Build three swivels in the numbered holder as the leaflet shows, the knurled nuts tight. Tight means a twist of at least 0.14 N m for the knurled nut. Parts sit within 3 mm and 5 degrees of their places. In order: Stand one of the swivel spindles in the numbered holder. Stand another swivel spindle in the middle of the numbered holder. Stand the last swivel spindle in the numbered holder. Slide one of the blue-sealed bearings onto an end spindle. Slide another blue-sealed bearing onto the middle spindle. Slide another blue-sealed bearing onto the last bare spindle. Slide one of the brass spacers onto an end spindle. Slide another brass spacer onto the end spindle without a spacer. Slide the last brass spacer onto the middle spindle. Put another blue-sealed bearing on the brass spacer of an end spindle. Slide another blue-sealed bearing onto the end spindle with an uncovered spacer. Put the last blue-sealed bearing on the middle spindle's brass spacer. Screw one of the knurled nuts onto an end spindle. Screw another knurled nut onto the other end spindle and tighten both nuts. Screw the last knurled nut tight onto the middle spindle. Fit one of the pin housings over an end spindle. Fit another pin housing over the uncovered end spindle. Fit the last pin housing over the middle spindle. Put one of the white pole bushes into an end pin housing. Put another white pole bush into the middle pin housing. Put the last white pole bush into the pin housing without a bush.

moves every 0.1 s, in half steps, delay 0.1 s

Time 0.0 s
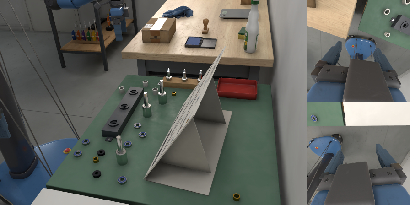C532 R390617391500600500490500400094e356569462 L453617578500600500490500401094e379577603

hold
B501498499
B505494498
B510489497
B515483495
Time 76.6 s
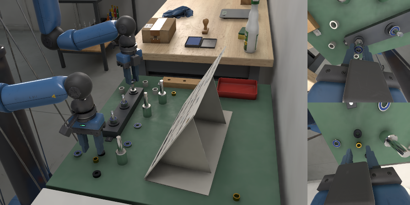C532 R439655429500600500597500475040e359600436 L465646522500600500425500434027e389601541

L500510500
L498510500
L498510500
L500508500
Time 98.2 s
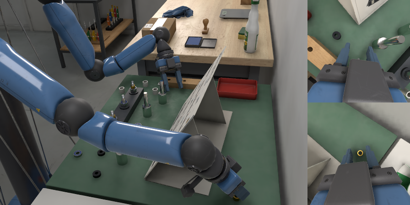C532 R542660387550582526546500411040e440604404 L508659522518583447405500469050e424641543

R500520498
R500508500
hold
hold
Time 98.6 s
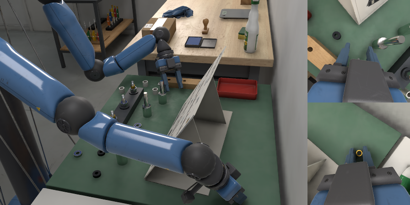C532 R542664387550583526546500411018e441603403 L508659522518583447405500469050e424641543

L500500500
hold
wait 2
R500492500 L500494500
R500482500e498486500 L500482500e500484500
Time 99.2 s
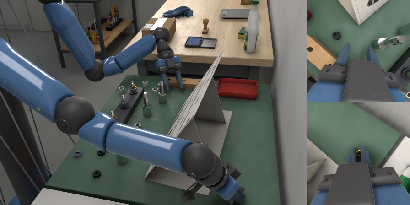C532 R542664387550583526546500411017e441603404 L508659522518583447405500469050e424641543

R498470500e500468500 L500470500e498468500
R498460500e500460500 L498460500e498458500
R498452500e498462500 L498452500e502458500
R500450500e498464502 L498450500e504458500
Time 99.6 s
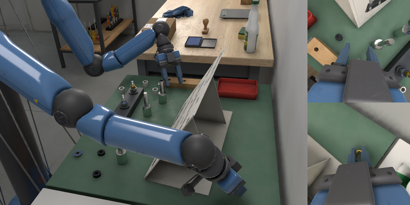C532 R542658387550583526546500411017e441598404 L508653522518583447405500469050e424635543

R500456500e500462500 L500456500e502460500
R500460500e500462500 L500460500e500460500
R500462500e500460500 L500464500e498460500
R500462500e500460500 L498462500e498460500
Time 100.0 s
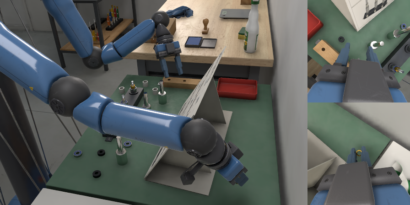C532 R542647387550583526546500411017e440589404 L508641522518583447405500469050e425626543

R500458500e500462500 L498460500e500460500
R500460500e500462500 L500460500e500462500
R498460500e498464500 L500460500e500460500
R500460500e498462500 L500460500e500460500
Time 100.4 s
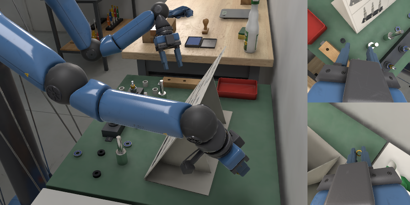C532 R542638387550583526546500411017e440580404 L508633522518583447405500469050e425617543

R500462500e500460500 L500462502e500460500
R500462500e500460500 L500464502e498460500
R500462500e500462500 L498462500e498460500
R500460500e500462500 L498460500e500462500
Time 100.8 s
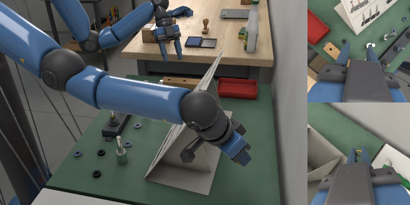C532 R542630387550583526546500411017e440572404 L508625522518583447405500469050e425609543

R500462500e500464500 L500462500e500462500
R500464500e500464500 L500466500e498462500
R498472500e500460500 L500472500e496462500
R498484500e500470500 L500484500e496472500
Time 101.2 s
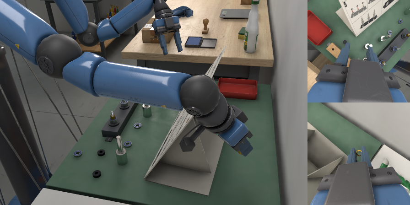C532 R542622387550583526546500411017e440563404 L508617522518583447405500469050e425600543

R500494500
hold
hold
L500496500
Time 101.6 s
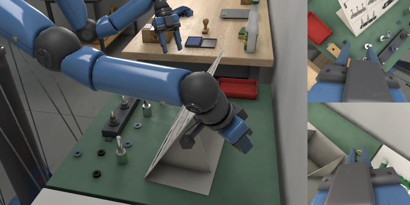C532 R542620387550583526546500411017e441559403 L508615522518583447405500469050e424597543

hold
R498490500
R498470500
R496448502
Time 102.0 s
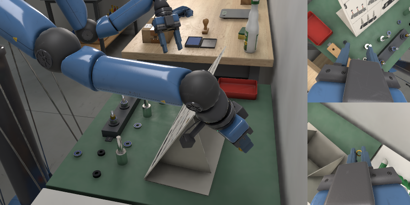C532 R542620387550583526546500411017e441560404 L508615522518583447405500469050e424597543

R494422506500498500500
R492406510
R485400515500498500500
R477408523
